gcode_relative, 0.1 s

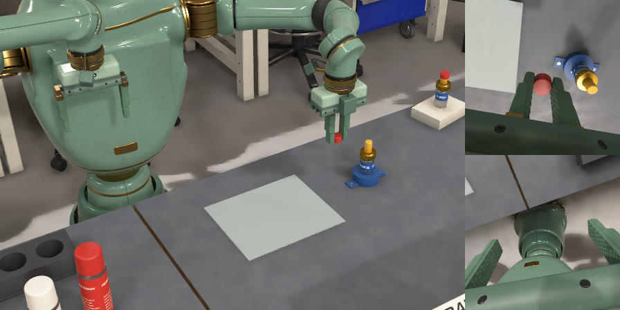R 399 -100 255, 0 0 -100, 0 -100 0, 110. L 511 389 140, 0 0 -100, -5 100 0, 22. Base. Camera 1660 -309 1004, -77 30 -56, 39 92 -3

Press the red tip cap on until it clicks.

T2 G91 G1 X1.7 Y18.2 Z-0.2 A0.2 B-0.1 C1.2 S0.0
